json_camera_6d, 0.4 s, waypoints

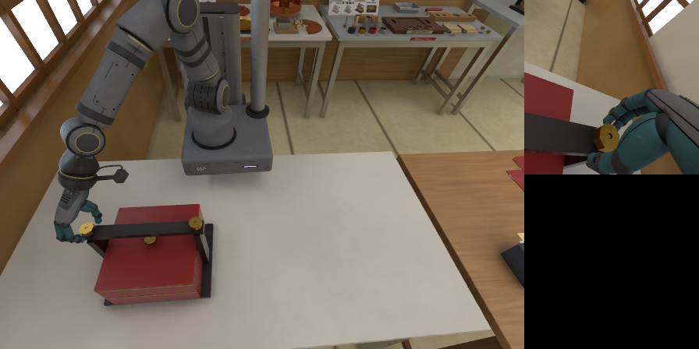R -390 121 585, -4 62 78, -48 68 -56, 36, tips 13 15 105, 20 64 105, 6 64 105. Base. Camera 754, 4 -64 -77
{"arm": {"position": [-0.390, 0.121, 0.585], "rotation": [0.879, 0.391, -0.273, -0.476, 0.676, -0.563], "gripper": 0.036, "thumb": [0.013, 0.015, 0.105], "index": [0.020, 0.064, 0.105], "middle": [0.006, 0.064, 0.105]}, "base": [0.000, 0.000, 0.000]}

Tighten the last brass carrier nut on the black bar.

{"arm": {"position": [-0.391, 0.121, 0.582], "rotation": [0.950, -0.215, 0.227, 0.310, 0.741, -0.595], "gripper": 0.037, "thumb": [0.012, 0.015, 0.105], "index": [0.020, 0.064, 0.105], "middle": [0.006, 0.064, 0.105]}, "base": [0.000, 0.000, 0.000]}
